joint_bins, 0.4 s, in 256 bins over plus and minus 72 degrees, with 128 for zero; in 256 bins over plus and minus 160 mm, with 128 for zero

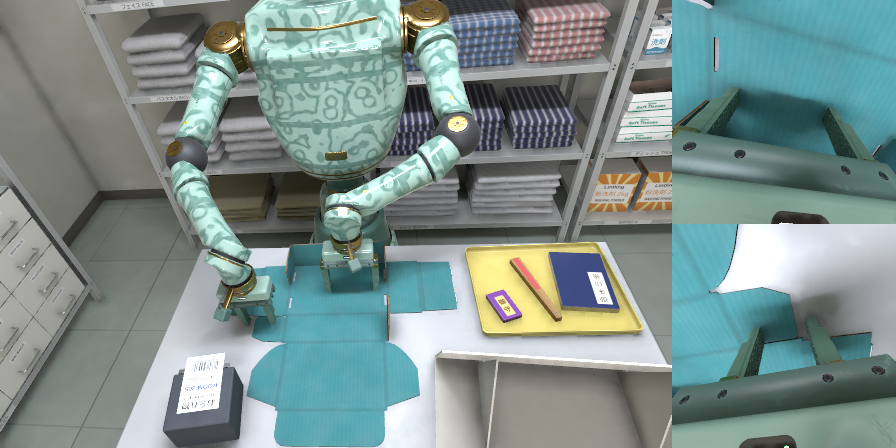R joints 66 20 -75 54 95 -89 60, 563 -175 14, 0 7 -100, -1 -100 -7, 50. L joints 72 13 -97 78 89 -85 96, 474 35 16, 10 0 -100, 0 -100 0, 100. Torso joints 381. Base. Camera 1160 119 827, -74 -11 -66, -4 99 -11

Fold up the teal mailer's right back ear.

129 124 127 126 127 126 131 116 128 128 128 128 128 128 128 233 128 128 128 128
